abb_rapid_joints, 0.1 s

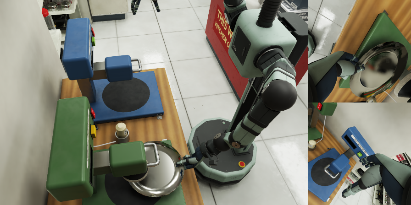R joints 157 -3 40 61 56 -50 -24, 554 -68 458, 0 0 -100, 100 0 0, 81, tips 13 -10 103, 18 89 104, 3 90 105, -11 90 102. L joints 134 45 -21 115 -27 24 115, 503 416 54, 99 -11 -11, 10 -10 99, 0, tips 14 -47 102, 19 -59 105, 5 -58 104, -9 -36 47. Torso joints 778. Camera 667 824 950, -10 -63 -77, -99 16 0
T_ROB_R: MoveAbsJ [156.9,-2.5,39.5,61.5,55.9,-49.7,-24.3], vmax, fine, tool0;
T_ROB_R: g_MoveTo 80.6;
T_ROB_R: Set_thumb [12.5,-10.3,103.3];
T_ROB_R: Set_index [17.8,89.0,104.3];
T_ROB_R: Set_middle [3.3,89.6,105.3];
T_ROB_R: Set_ring [-10.6,89.9,102.2];
T_ROB_L: MoveAbsJ [134.2,45.4,-21.4,115.0,-27.1,23.5,115.0], vmax, fine, tool0;
T_ROB_L: g_MoveTo 0.0;
T_ROB_L: Set_thumb [14.4,-47.1,102.1];
T_ROB_L: Set_index [19.1,-58.9,104.8];
T_ROB_L: Set_middle [4.7,-58.2,104.2];
T_ROB_L: Set_ring [-8.7,-36.1,46.6];
Set_torso [778.2];

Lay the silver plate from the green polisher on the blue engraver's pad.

T_ROB_R: MoveAbsJ [156.8,-2.4,39.5,61.5,55.9,-49.6,-24.3], vmax, fine, tool0;
T_ROB_L: MoveAbsJ [137.6,44.6,-24.9,123.1,-28.9,26.0,109.0], vmax, fine, tool0;
T_ROB_L: Set_thumb [16.4,-70.3,87.4];
T_ROB_L: Set_index [18.0,-45.3,100.8];
T_ROB_L: Set_middle [4.5,-46.3,99.4];
T_ROB_L: Set_ring [-8.7,-35.4,47.4];
